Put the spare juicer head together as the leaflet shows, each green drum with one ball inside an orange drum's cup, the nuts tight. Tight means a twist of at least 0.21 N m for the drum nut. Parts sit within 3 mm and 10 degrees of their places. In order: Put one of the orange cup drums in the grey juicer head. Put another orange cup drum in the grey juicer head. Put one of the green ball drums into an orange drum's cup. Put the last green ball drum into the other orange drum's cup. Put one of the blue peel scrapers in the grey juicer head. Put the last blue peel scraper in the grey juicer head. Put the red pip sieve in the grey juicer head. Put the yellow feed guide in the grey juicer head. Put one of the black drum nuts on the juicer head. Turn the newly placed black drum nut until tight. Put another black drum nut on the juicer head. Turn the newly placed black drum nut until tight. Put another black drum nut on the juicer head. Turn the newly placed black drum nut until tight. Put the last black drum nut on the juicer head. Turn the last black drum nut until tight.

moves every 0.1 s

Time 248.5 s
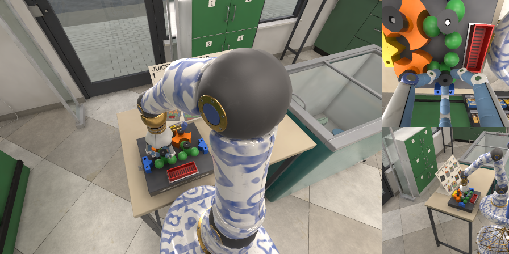C551 R473645336500600499488500401023t500481646i516510646m482509646e514531287 E479551

Rt500512494i486491492m517492490
Rt500513494i484490491m519491490
Rt500514494i483489490m520490489
Rt500515493i482489489m521490488
R501498500
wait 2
R501498500500513500500t500522488i474484482m530485480
R501498500500527500500t500526485i469482477m534483475
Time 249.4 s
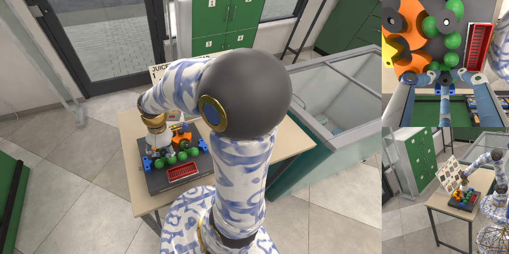C551 R473645336500600500486500401023t500481646i516510645m482509646e514531287 E479551

R501498499500542500500t500527483i467481474m535482472
R501498499501553500500
R501498499501559500500m534482473
R501498499500560500500t500526484
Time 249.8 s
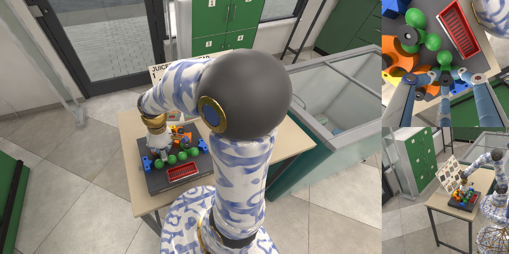C551 R473645336500600500423500436022t500482645i517509645m483509646e514531287 E479551

R501498499500560500500
R500498499500560500500
R500498499500560500500
R500498499500560500500
